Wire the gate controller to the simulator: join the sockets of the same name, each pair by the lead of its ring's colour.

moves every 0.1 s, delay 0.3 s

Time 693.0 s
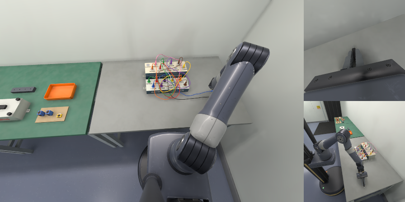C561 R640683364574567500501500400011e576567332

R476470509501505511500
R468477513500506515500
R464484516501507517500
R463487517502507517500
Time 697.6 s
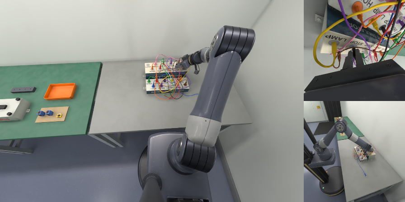C561 R542655416447575541439500421011e555554331

R500515499
R499514499
hold
R499511499
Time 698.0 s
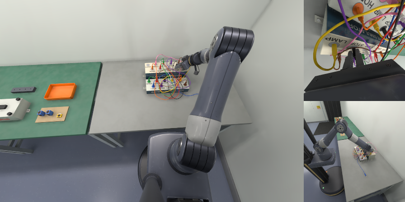C561 R542657416447574542439500421011e555556333

R499507499
R499504499
R499502499
R500501499
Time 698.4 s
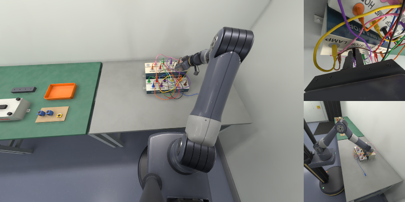C561 R542657416447573542439500421011e555555332

hold
hold
R500495498
R500490498
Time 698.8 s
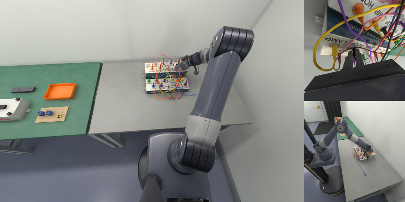C561 R542657416447575541439500421011e555555332

R500488499
R500486499
R500491499
R500497499
